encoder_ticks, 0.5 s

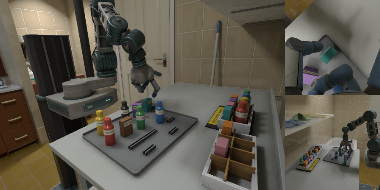R joints -69 94 13 123 -38 58 6, 383 177 107, -14 44 -89, 99 1 -15, 59, tips 0 -39 158, 126 0 136, 0 38 158, 24 0 99. Torso joints 590. Base. Camera 808 -384 315, -60 74 -30, 79 61 -6
1266,3122,2199,3444,1611,2703,2116,59,0,-39,158,126,0,136,0,38,158,24,0,99,590,0,0,2048

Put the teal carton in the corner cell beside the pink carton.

1259,3121,2216,3454,1632,2689,2086,59,0,-40,157,127,0,135,0,38,158,24,0,99,591,0,0,2048
